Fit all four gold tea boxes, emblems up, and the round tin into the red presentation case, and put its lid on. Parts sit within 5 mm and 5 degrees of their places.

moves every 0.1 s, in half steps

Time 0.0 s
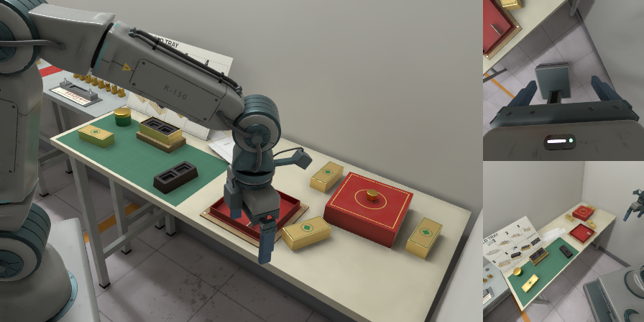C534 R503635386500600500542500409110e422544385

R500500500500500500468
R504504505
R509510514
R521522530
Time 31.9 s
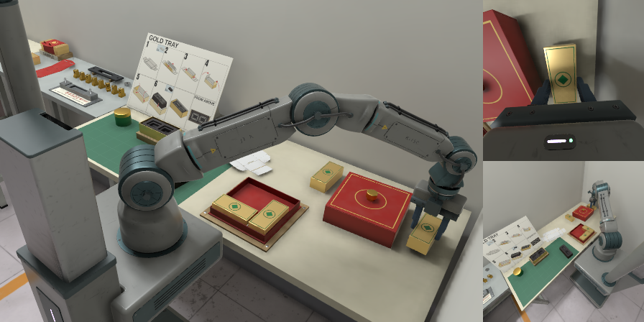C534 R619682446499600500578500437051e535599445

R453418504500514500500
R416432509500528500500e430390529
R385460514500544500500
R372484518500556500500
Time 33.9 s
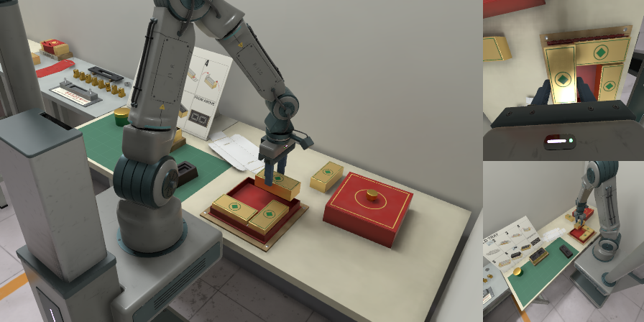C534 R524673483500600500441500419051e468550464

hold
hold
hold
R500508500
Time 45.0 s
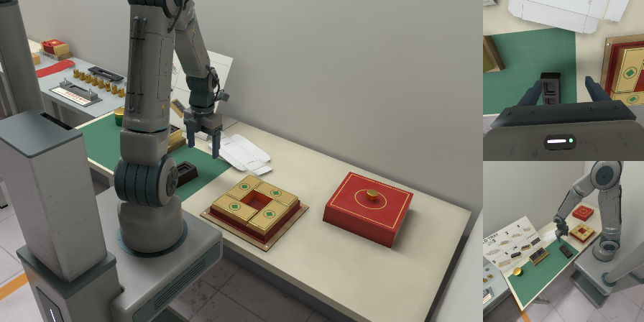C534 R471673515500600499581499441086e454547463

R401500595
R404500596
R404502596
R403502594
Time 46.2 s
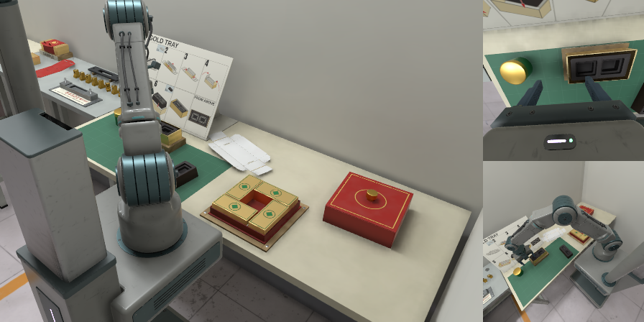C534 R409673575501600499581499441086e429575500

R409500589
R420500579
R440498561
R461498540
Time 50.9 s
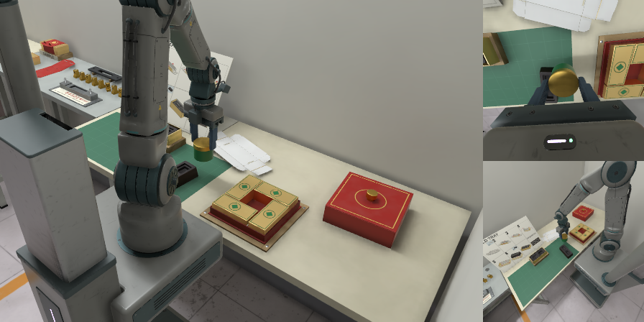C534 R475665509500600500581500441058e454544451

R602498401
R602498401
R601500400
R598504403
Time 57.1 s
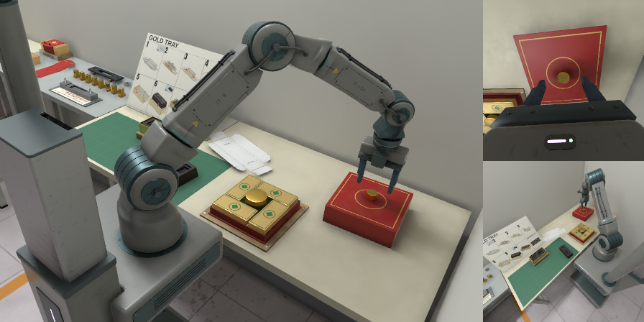C534 R590670473500600500585500447072e512574464

R500552500
R500536500
R498516501
hold
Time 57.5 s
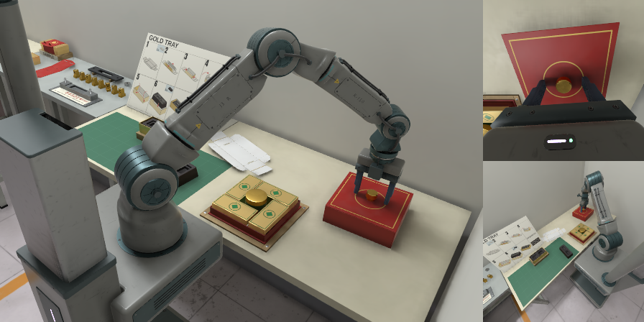C534 R590679474500600500585500448072e514577465

R500500500
R500500500500500500460
R500500500500500500460
R500500500500500500460
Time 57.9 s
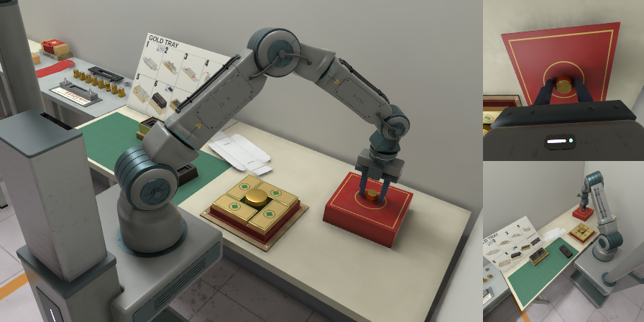C534 R590679474500600500585500448032e514577465

R500500500500500500486
hold
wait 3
R500488500
R500472500
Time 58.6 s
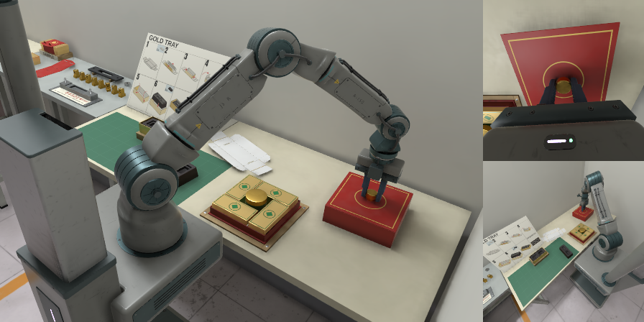C534 R590679474500600500585500448029e514577465

R497446499
R487426500
R458424500
R425438500500502500500
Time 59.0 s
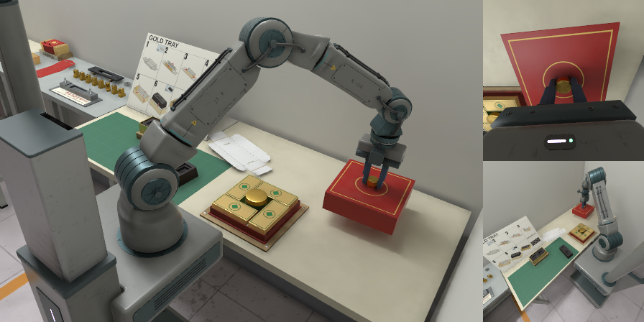C534 R588668474500600500585500448029e508570463

R402460499500504500500
R392478500
R389492499500504500500
R389498499500504500500
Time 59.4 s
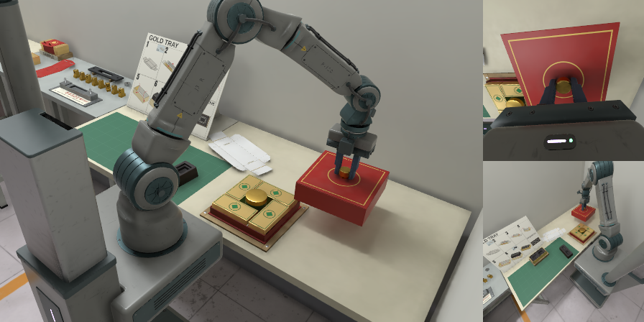C534 R566661473501600500584500446029e492557460

R390498501499504503500
R390500501499504503500
R390498501
R389498499500504500500
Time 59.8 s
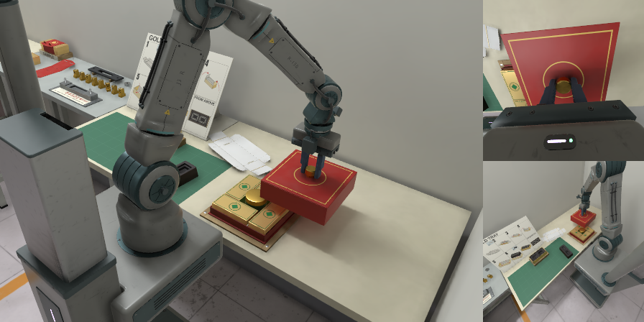C534 R543661473500600500583500444029e477549454

R389498499500504500500
R391500498
R398498499501502502500
R411498500
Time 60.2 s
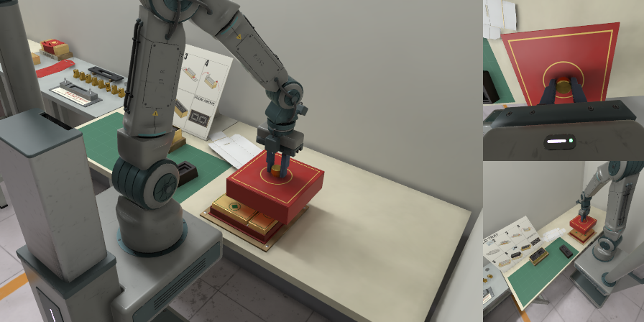C534 R521661473501600500581500442029e463543444

R436498499
R461498501
R481498502
R494500501
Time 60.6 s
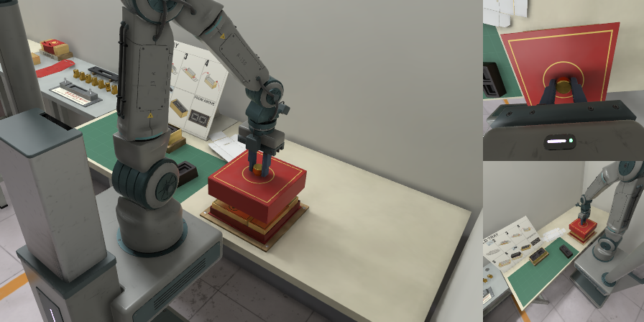C534 R511661473500600500581500442029e458542438

hold
hold
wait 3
R500510500
R500524500
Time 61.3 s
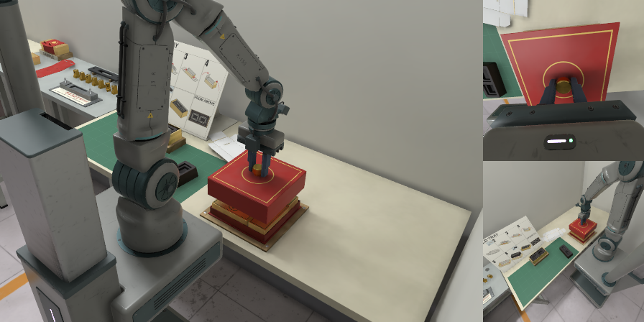C534 R511662473500600500581500442029e458542439

R500538500
R499542498
R499542498
R500538500
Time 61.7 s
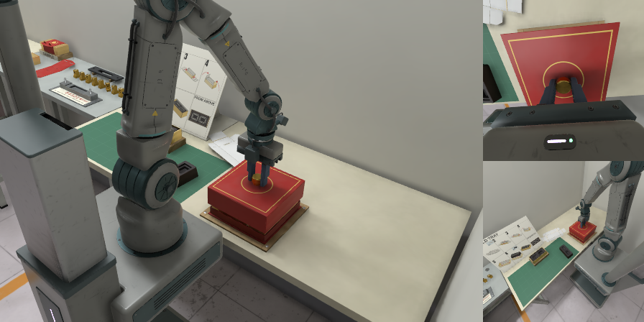C534 R511670473500600500581500442029e463544445

R500532500
R499528498
R499524498
R500522500
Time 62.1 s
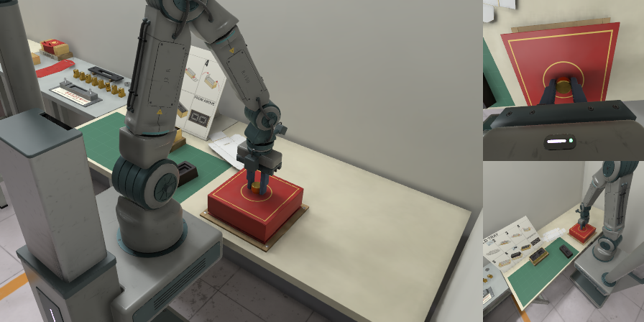C534 R511676473500600500581500442029e467545450

R500512500
R500504500
hold
hold
R500502500500500500531
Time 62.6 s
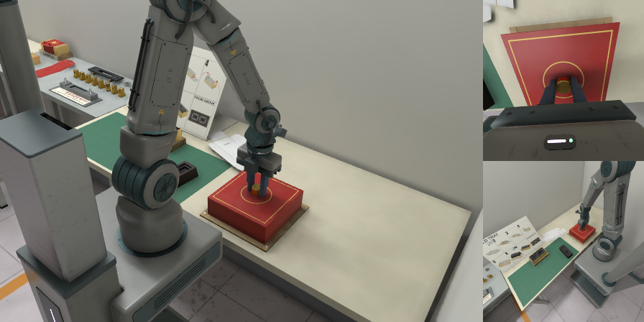C534 R511678473500600500581500442029e468546451

hold
hold
hold
R500494500
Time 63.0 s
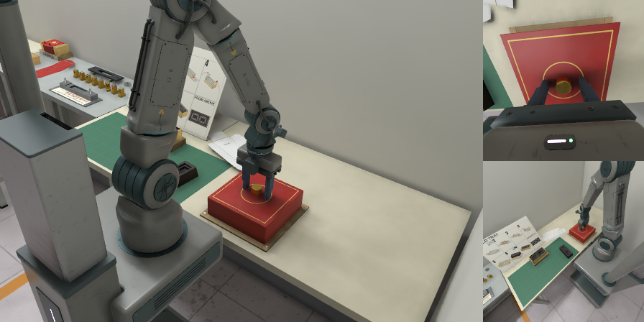C534 R511678473500600500581500442060e468546451

R500482500
R500458500
R500432500
R500414500
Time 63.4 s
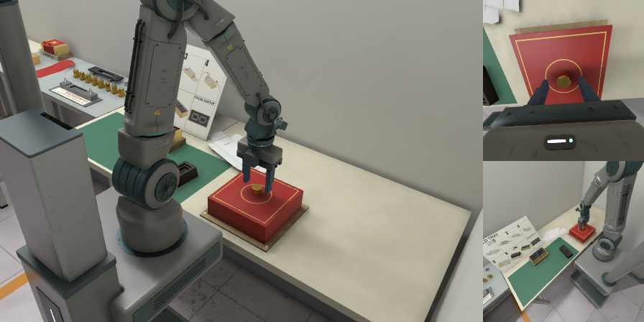C534 R511670473500600501581500442060e463544445

R500410500
R501422502
R500446500
R500470500
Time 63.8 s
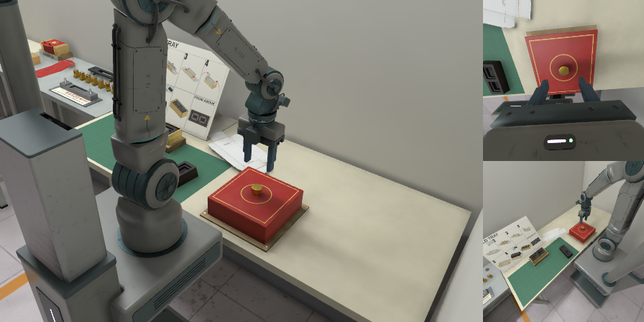C534 R511655473500600501581500441060e455542433

hold
hold
hold
R500500500
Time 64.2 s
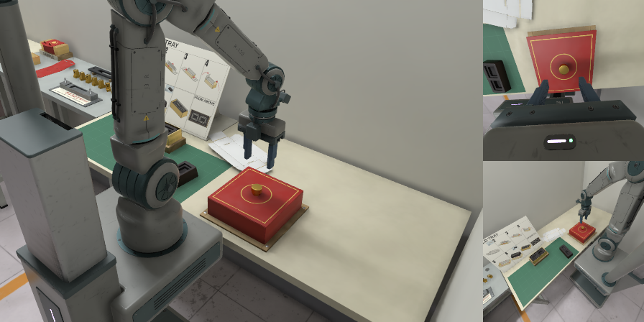C534 R511653473500600500581500442060e454542432

hold
hold
hold
hold
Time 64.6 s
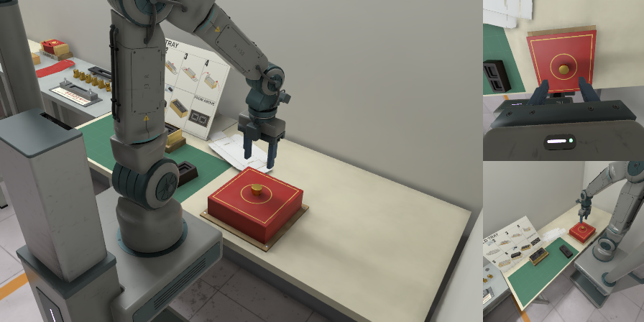C534 R511653473500600500581500442060e454542432

hold
hold
hold
hold
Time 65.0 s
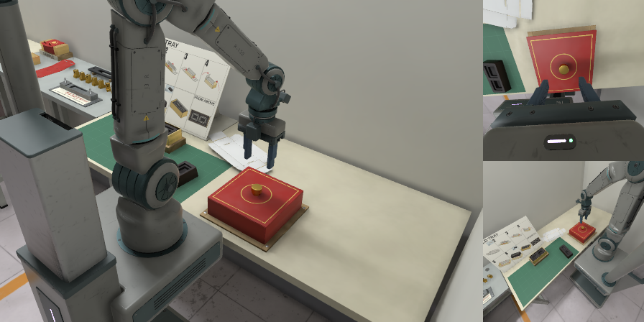C534 R511653473500600500581500442060e454542432

done
